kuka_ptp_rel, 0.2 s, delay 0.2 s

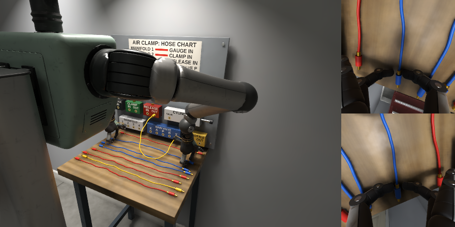R joints 74 47 -107 100 -57 -26 152, 506 -262 3, 19 -4 -98, 95 -24 19, 15, tips 0 -17 128, 23 101 130, 0 16 130, -23 102 129. L joints 72 43 -103 98 -61 -27 152, 512 236 4, 19 4 -98, -96 -18 -19, 16, tips 0 17 129, 23 -103 129, 0 -16 130, -23 -102 129. Torso joints 865. Base. Camera -295 -495 604, 85 37 -37, 41 -91 3

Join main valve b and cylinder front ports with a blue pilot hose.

R: PTP_REL {A1 -0.01, A2 -0.03, A3 0.01, A4 -0.06, A5 0.01, A6 0.03, A7 -0.03}
R: GRIP(2.4)
R: SET_thumb({thumb_x 0.0, thumb_y 1.1, thumb_z -0.9})
R: SET_middle({middle_x 0.0, middle_y -3.6, middle_z 0.1})
L: PTP_REL {A1 0.00, A2 -0.03, A3 0.00, A4 -0.06, A5 0.00, A6 0.03, A7 -0.03}
L: GRIP(2.7)
L: SET_thumb({thumb_x 0.0, thumb_y -1.1, thumb_z 0.0})
L: SET_middle({middle_x 0.0, middle_y 2.8, middle_z 0.0})
